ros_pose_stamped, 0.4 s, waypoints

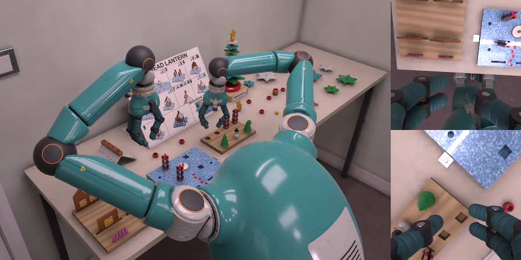R 444 -230 123, 5 4 -100, 71 70 6, 28, tips 0 -23 146, 12 22 147, -12 22 147. L 342 147 306, 0 0 -100, 0 -100 0, 17, tips 0 17 145, 12 -17 147, -12 -17 147. Base. Camera -364 642 937, 59 -57 -58, -69 -72 0
right_pose: {position: {x: 0.4444, y: -0.2298, z: 0.1228}, orientation: {x: 0.384, y: 0.923, z: 0.030, w: 0.013}}
right_gripper: {position: 0.0278}
right_thumb: {thumb_x: 0.0000, thumb_y: -0.0227, thumb_z: 0.1455}
right_index: {index_x: 0.0115, index_y: 0.0221, index_z: 0.1470}
right_middle: {middle_x: -0.0115, middle_y: 0.0222, middle_z: 0.1469}
left_pose: {position: {x: 0.3418, y: 0.1466, z: 0.3058}, orientation: {x: 1.000, y: 0.001, z: 0.000, w: 0.001}}
left_gripper: {position: 0.0168}
left_thumb: {thumb_x: 0.0000, thumb_y: 0.0174, thumb_z: 0.1453}
left_index: {index_x: 0.0115, index_y: -0.0165, index_z: 0.1467}
left_middle: {middle_x: -0.0115, middle_y: -0.0165, middle_z: 0.1467}
base: {forward: 0.0000, left: 0.0000, turn_left: 0.000}

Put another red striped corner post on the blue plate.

right_pose: {position: {x: 0.4831, y: -0.3584, z: 0.1215}, orientation: {x: 0.387, y: 0.921, z: 0.029, w: 0.014}}
right_gripper: {position: 0.0277}
right_thumb: {thumb_x: 0.0000, thumb_y: -0.0228, thumb_z: 0.1455}
right_index: {index_x: 0.0115, index_y: 0.0222, index_z: 0.1470}
right_middle: {middle_x: -0.0115, middle_y: 0.0223, middle_z: 0.1469}
left_pose: {position: {x: 0.3419, y: 0.1467, z: 0.3058}, orientation: {x: 1.000, y: 0.001, z: 0.000, w: 0.001}}
left_thumb: {thumb_x: 0.0000, thumb_y: 0.0180, thumb_z: 0.1455}
left_index: {index_x: 0.0115, index_y: -0.0168, index_z: 0.1463}
left_middle: {middle_x: -0.0115, middle_y: -0.0168, middle_z: 0.1463}
base: {forward: 0.0000, left: -0.0001, turn_left: 0.000}
